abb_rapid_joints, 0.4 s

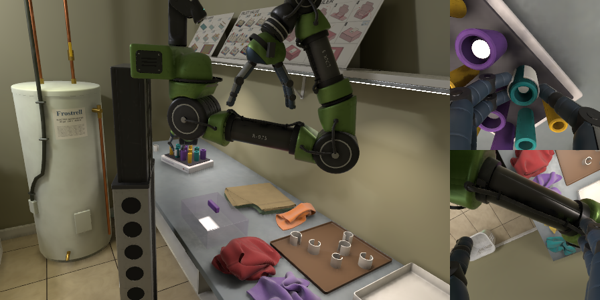R joints 29 79 128 20 115 -14, 233 -341 1480, 0 0 -100, 100 0 0, 126, tips 0 -75 146, 12 74 147, -12 74 147. L joints 89 40 61 -39 -93 -105, 27 847 958, 0 -1 -100, -98 19 -1, 29, tips 0 23 145, 12 -24 146, -12 -23 146. Torso joints 674. Base. Camera 37 -1031 1590, 15 94 -32, 99 -15 5
T_ROB_R: MoveAbsJ [28.8,79.0,128.2,20.0,115.0,-14.0], vmax, fine, tool0;
T_ROB_R: g_MoveTo 126.1;
T_ROB_R: Set_thumb [0.0,-74.8,145.6];
T_ROB_R: Set_index [11.5,73.6,146.7];
T_ROB_R: Set_middle [-11.5,73.6,146.7];
T_ROB_L: MoveAbsJ [88.7,40.1,61.2,-39.0,-92.8,-104.8], vmax, fine, tool0;
T_ROB_L: g_MoveTo 29.3;
T_ROB_L: Set_thumb [0.0,23.0,144.8];
T_ROB_L: Set_index [11.5,-23.8,146.3];
T_ROB_L: Set_middle [-11.5,-23.0,146.3];
Set_torso [673.9];
Set_base [0.0,0.0,0.0];

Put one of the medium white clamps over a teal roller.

T_ROB_L: MoveAbsJ [88.7,39.8,59.0,-39.0,-90.7,-103.1], vmax, fine, tool0;
T_ROB_L: g_MoveTo 14.4;
T_ROB_L: Set_thumb [0.0,14.5,142.3];
T_ROB_L: Set_index [11.5,-14.0,143.5];
T_ROB_L: Set_middle [-11.5,-15.0,143.9];
